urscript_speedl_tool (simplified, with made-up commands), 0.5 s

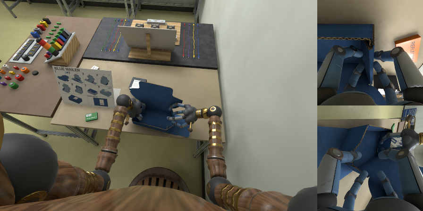R 94 924 451, -83 53 19, -21 -60 77, 71, tips 0 -46 178, 45 0 179, 0 45 179, -31 7 173. L -156 978 511, 14 95 27, -86 25 -45, 33, tips 0 24 175, 36 -4 175, 5 -29 176, -21 2 174. Base. Camera 1020, 0 87 50, 100 0 0

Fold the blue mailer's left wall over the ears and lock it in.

right: speedl(in_tool([0.000, 0.000, 0.000, 0.00, 0.00, 0.00]), a=5)
right: rq_move(161)
right: set_thumb([0.000, 0.000, 0.000])
right: set_index([0.000, 0.000, 0.000])
right: set_middle([0.000, 0.000, 0.000])
right: set_ring([0.000, 0.000, 0.000])
left: speedl(in_tool([0.000, 0.000, -0.005, -0.01, -0.02, 0.00]), a=5)
left: rq_move(237)
left: set_thumb([0.000, -0.020, -0.012])
left: set_index([-0.028, 0.000, -0.015])
left: set_middle([0.000, 0.028, -0.018])
left: set_ring([0.026, 0.000, -0.019])
set_base([0.000, 0.000, 0.000])
